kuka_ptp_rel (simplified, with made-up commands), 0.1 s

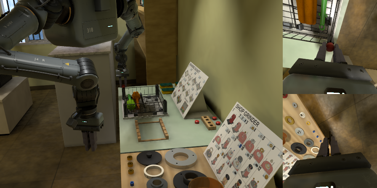R joints 39 72 -74 131 -73 -32 32, 250 -313 251, 0 0 -100, -94 -34 1, 12. L joints -33 61 -119 45 57 -1 -120, -281 647 118, 0 -1 -100, -80 -60 0, 26. Torso joints 616. Base. Camera 853 -933 742, -50 80 -34, 86 51 -4

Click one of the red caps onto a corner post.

R: PTP_REL {A1 0.01, A2 0.07, A3 0.02, A4 -0.01, A5 0.01, A6 0.04, A7 -0.06}
L: PTP_REL {A1 -0.05, A2 -0.53, A3 0.21, A4 -0.81, A5 -0.27, A6 0.17, A7 0.30}
L: GRIP(0.0)
